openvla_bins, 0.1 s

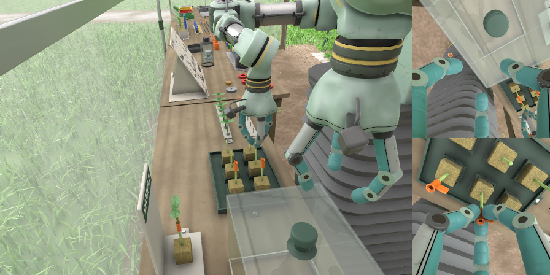R 135 7 729, 7 84 54, -9 -53 84, 5, tips 0 -10 147, 9 5 147, -10 6 147. L 170 54 359, 7 84 54, -99 11 -4, 54, tips 0 35 147, 30 -18 147, -31 -17 147. Base. Camera 539, -7 -84 -54

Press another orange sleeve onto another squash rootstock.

128 128 128 128 128 128 0 128 128 128 128 128 128 128 128 128 128 128 128 128 128 128 98 128 128 128 128 128 128 128 128 128 128 128 128
